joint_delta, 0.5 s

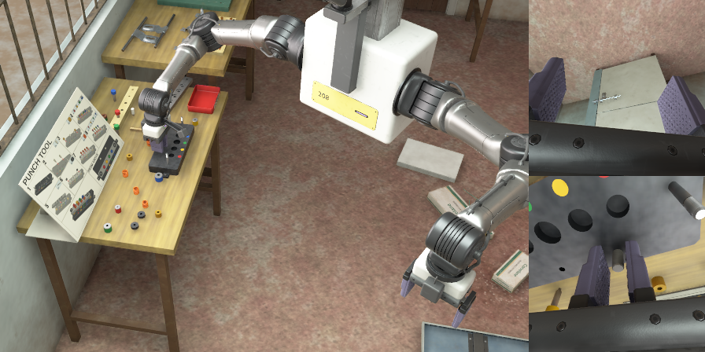R joints -30 66 12 112 -117 80 -93, 307 -519 48, 0 0 -100, 94 33 0, 19. L joints 123 53 -119 63 108 -98 6, 577 511 437, 0 0 -100, 0 100 0, 94. Torso joints 366. Base. Camera 1327 685 1428, -57 -44 -70, -62 78 2

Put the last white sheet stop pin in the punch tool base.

R398490667499542542431507 L500501500502500501501500 B500500500
